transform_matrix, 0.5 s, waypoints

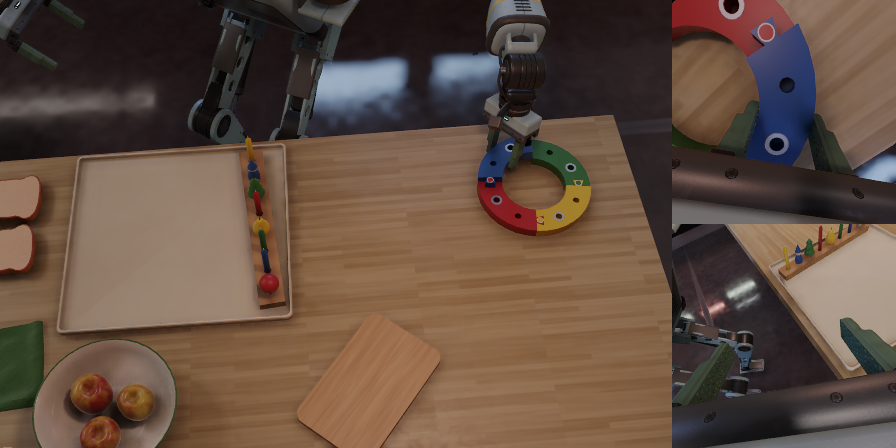R 440 -169 243, -11 82 -56, 99 15 2, 110. L 183 689 33, 23 2 -97, -39 -91 -12, 50. Base. Camera 1291 867 1464, -48 -25 -84, -43 90 -2
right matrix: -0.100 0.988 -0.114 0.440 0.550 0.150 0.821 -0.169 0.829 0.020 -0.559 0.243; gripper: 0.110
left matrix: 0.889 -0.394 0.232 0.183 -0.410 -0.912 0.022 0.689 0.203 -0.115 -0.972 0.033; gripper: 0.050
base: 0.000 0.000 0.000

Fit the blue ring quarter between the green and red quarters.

left matrix: 0.892 -0.396 0.217 0.182 -0.385 -0.918 -0.092 0.691 0.236 -0.001 -0.972 0.026; gripper: 0.040
